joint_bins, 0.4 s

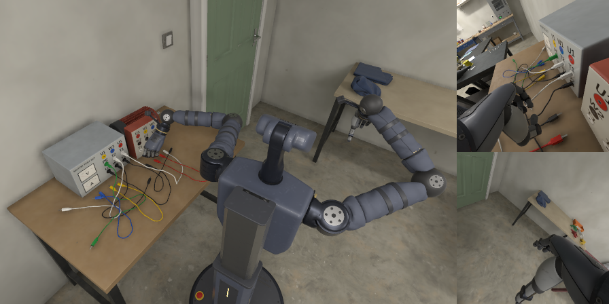R joints 118 47 -78 106 -94 97 -122, 506 -186 397, 0 0 -100, 100 0 0, 96, tips 15 -12 123, 21 106 124, 4 106 125, -13 107 122, -28 104 102. L joints 83 12 94 105 -114 -67 78, 156 647 104, 1 21 -98, 100 7 2, 7, tips 18 -31 107, 18 -63 108, 6 -44 74, -10 -40 66, -21 -39 59. Torso joints 659. Base. Camera -583 -149 1107, 66 32 -68, 49 -87 7

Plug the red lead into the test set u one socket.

127 129 128 129 127 127 128 255 128 128 128 128 128 128 128 128 128 128 128 128 128 128 128 108 110 148 111 135 128 168 17 128 128 128 128 128 128 128 128 128 128 128 128 128 128 128 130 128 128 128
